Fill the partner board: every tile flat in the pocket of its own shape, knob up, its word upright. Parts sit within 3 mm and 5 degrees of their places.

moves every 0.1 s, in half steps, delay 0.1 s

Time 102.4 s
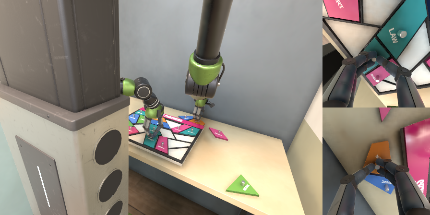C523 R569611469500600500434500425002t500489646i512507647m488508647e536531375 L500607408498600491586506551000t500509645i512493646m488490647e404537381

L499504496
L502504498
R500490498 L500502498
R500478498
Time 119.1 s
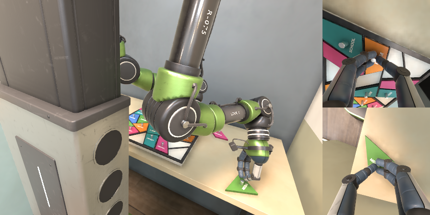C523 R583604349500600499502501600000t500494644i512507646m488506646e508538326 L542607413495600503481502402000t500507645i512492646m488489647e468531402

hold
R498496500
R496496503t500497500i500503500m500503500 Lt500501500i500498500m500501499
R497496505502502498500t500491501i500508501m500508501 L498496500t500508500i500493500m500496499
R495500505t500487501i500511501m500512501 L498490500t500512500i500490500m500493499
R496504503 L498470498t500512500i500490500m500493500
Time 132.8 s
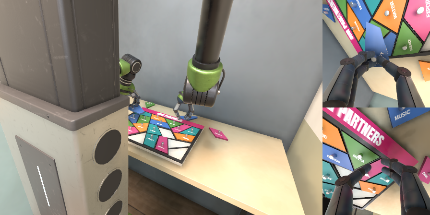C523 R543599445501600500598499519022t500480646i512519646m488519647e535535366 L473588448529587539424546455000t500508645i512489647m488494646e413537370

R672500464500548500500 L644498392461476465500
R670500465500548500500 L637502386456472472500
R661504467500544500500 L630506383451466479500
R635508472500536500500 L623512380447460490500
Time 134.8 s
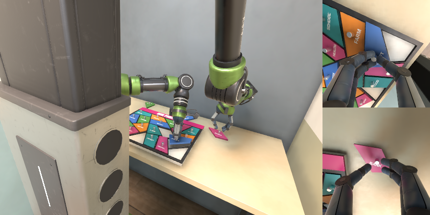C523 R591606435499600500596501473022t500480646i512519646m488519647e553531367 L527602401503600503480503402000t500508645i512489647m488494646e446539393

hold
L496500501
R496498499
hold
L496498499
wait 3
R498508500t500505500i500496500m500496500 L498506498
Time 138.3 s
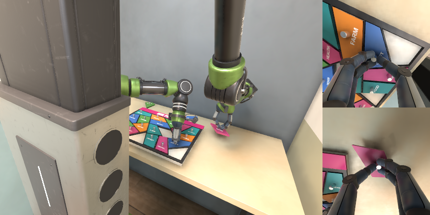C523 R591604436500600500596500473000t500493646i512509647m488510647e553531366 L527607401503600503480504402002t500509645i512488646m488492646e446539393

Lt500511501i500493501m500489501
Lt500509501i500496500m500494500
Lt500508501i500499500m500498500
hold
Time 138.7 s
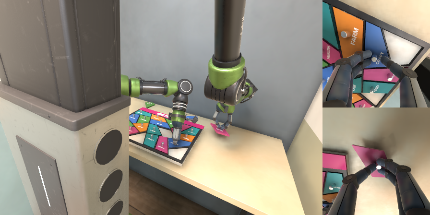C523 R591604436500600500596500473000t500493646i512509647m488510647e553531366 L527607401503600503480504402021t500519645i512481647m488481647e446539393

L496500499
L496498499
R498492498 L496490499
R496482499 L498478498
R485470497 L496462501502506491500t500499500
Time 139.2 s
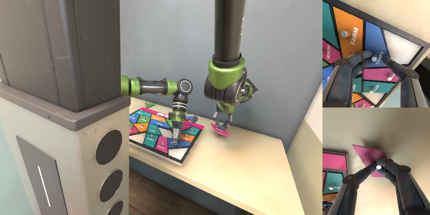C523 R591604436500600500596500473000t500493646i512509647m488510647e553531366 L527607401503600503480504402025t500523646i512481647m488481647e446539393

R469462496 L493452507505516475500t500497500
R445464490 L484452521512538459500t500496500
R420474485 L473460538523566449500
R399488483 L462470558535590450500
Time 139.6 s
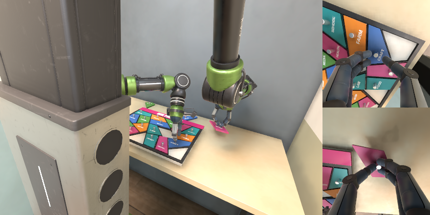C523 R588599435500600500596500473000t500493646i512509647m488510647e549533364 L526600402514599505473509404023t500521646i512481647m488481647e440540392

R386494481500498500500 L452480577548604464500
R384498480 L438488592556606483500
R384498480500496500500 L426492600559600501500
R384500478500494500500 L407496606558588513500
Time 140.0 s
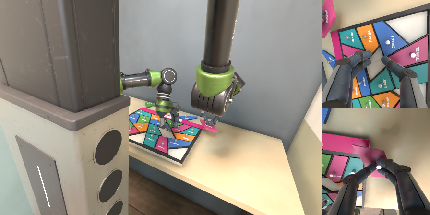C523 R571598432501600500596499474000t500493646i512509647m488510647e539537356 L520596413541590512434538435022t500520646i512481647m488481647e428541388

R382498478500492500500 L389498607552572525500
R382498478500492500500 L370500605543556530500
R382498478500490502500 L356502599533540534500
R382500478500490502500 L344502588523524536500
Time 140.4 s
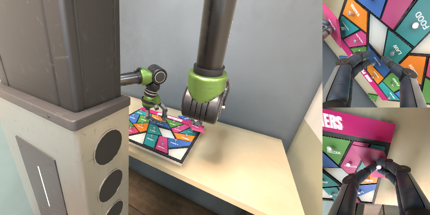C523 R552598429501600500597499477000t500493646i512509647m488510647e531540347 L504596431540590519412543482022t500520646i512481647m488481647e420540384

R384500480500488502500 L336504577515512536500
R384500480500488502500 L328504560507500535500
R388498479500486502500 L322504547498490533500
R398502481500488500500 L318504529492480530500
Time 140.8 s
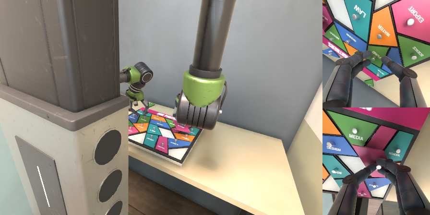C523 R533598426501600500599499483000t500493646i512509647m488510647e527540340 L478596444525594524404527496021t500520646i512481647m488481647e415539377

R419506483500490500500 L317506513487474527500
R445510488500492500500 L322506494482468522500
R468512492 L327510479479466518500
R485514495500498502500 L350514472474466515500
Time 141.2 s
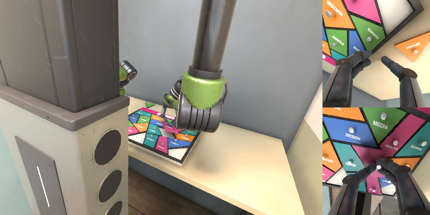C523 R519599424502600500599498489000t500493646i512509647m488510647e526541336 L449597448509598519402512484021t500520646i512481647m488481647e415537367

R495512497 L384522472469472510500
R500510498 L424526478471480506500
L457528488
R500504500 L481528496
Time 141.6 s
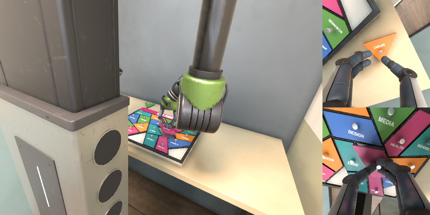C523 R517601423501600500600499490000t500493646i512509647m488510647e526541336 L428600443501600504406503467021t500520646i512481647m488481647e422537363

L491524498
L498518498
L500512498500500502500
L500508498
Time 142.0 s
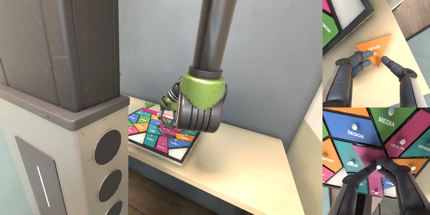C523 R517601423501600500600499490000t500493646i512509647m488510647e526541336 L425604443501600500406501465021t500520646i512481647m488481647e424537365

hold
hold
hold
hold
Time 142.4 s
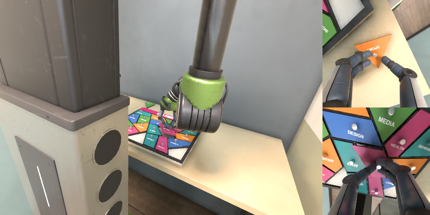C523 R517601423501600500600499490000t500493646i512509647m488510647e526541336 L425606443500600500406500465021t500520646i512481647m488481647e424538365

hold
R502500498 L502498498
hold
hold
L502500498
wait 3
R499506496 L500510498t500495500i500504500m500505500
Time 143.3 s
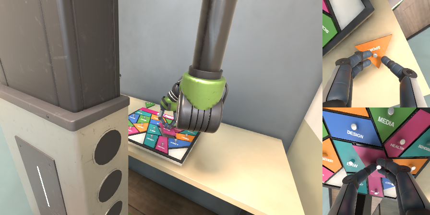C523 R517602423501600500600499490000t500493646i512509647m488510647e526541336 L426606442500600500406500465021t500520646i512481647m488481647e424538365

R499512496502498498500 L500522500t500494500i500505500m500506500
R499518496 L500530500t500494500i500505500
R499518496 L500530500t500494500i500505500m500506500
R500518498500500498500 L500520498t500494500i500505500m500506500
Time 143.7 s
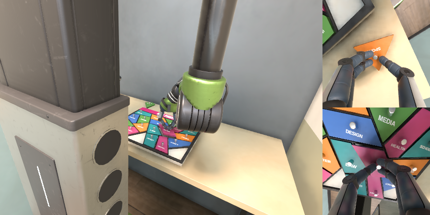C523 R517604423501600500600499491000t500493646i512509647m488510647e526541336 L426609443500600500406500465011t500514646i512486647m488486647e424538366

R500516498 L500512498t500494500i500505500m500506500
R500512500 Lt500494500i500505500m500506500
R500508500 L502502498t500498499i500501499m500503499
R498506500 Lt500496498i500502499
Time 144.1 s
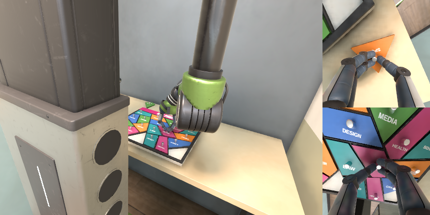C523 R517606423502600500600498491000t500493646i512509647m488510647e526541336 L426611443500600500406500465001t500509647i512490647m488492648e424538366

R498504498
R497504496
R499502494 Li500503499
R501502496
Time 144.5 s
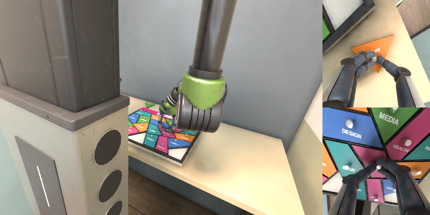C523 R517607423502600500600498491000t500493646i512509647m488510647e526541336 L426611443500600500406500465001t500509646i512490647m488492647e424538366

L500498498
L500490498
L500480498
L500464498
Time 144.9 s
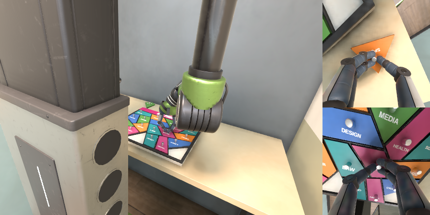C523 R517607423502600500600498491000t500493646i512509647m488509647e526541336 L426611443500600500406500465001t500509646i512490647m488492647e424538366

L500456498
L500464498
hold
hold
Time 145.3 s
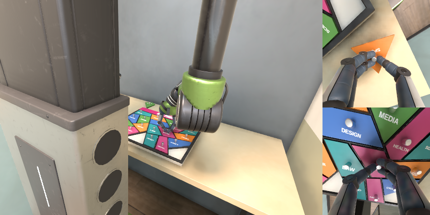C523 R517607423502600500600498491000t500493646i512509647m488509647e526541336 L426605442500600500406500465001t500509646i512490647m488492647e424538365

hold
hold
Rt500502499i500498499m500498499 L500484498502500500500
R500500498t500496499i500503499m500503499 L506472497506502499500
R500498498t500490500i500508500m500507500 L520456496510510500500
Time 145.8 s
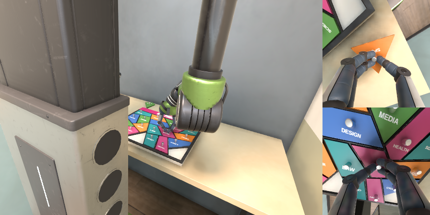C523 R517607423502600500600498491000t500492646i512509647m488509647e526541336 L426603443500600500406500465001t500509646i512490647m488492647e424538365

R500494498t500489500i500509500m500509500 L541452492514522499500
R500482498t500491500i500509500m500509500 L573462486510540500500
R502470500500502500500i500505500m500505500 L602476480506556499500
R508460511500510500500i500502500m500502500 L624492470500570498500
